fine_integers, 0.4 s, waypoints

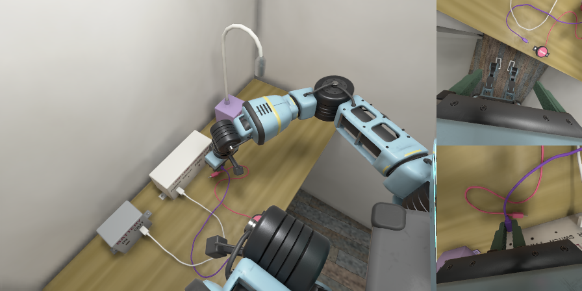R 576 -291 878, 19 -6 -98, 32 95 1, 13. L 323 -9 1103, 0 0 -100, 0 -100 0, 110. Base. Camera 344 60 1582, 32 -49 -81, -89 -44 -8
57570,-29101,87811,4757,29032,-367,1286,32309,-911,110268,31413,0,2,11000,0,0,0

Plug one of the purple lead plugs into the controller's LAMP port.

59365,-30507,87546,3124,29251,-186,0,32327,-878,110252,31414,0,0,11000,-3,2,0
